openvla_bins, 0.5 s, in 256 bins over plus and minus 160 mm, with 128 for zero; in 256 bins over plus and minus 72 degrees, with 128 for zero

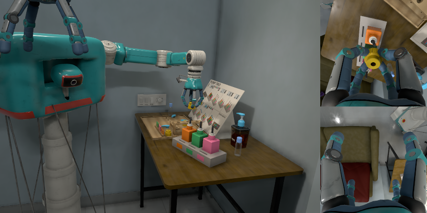R -193 -105 396, -3 97 26, 54 -20 82, 126, tips 0 -73 123, 72 0 123, 0 72 123, -72 0 123. L 148 -8 1052, -5 97 25, -2 -25 97, 27, tips 0 19 122, 20 0 122, 0 -21 122, -20 0 122. Base. Camera 1222, 3 -97 -26

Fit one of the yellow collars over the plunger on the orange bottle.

128 128 128 128 128 128 255 128 128 128 128 128 128 128 128 128 128 128 128 128 151 134 128 128 128 24 128 128 128 128 128 128 128 128 128 128 128 128 128 128 128
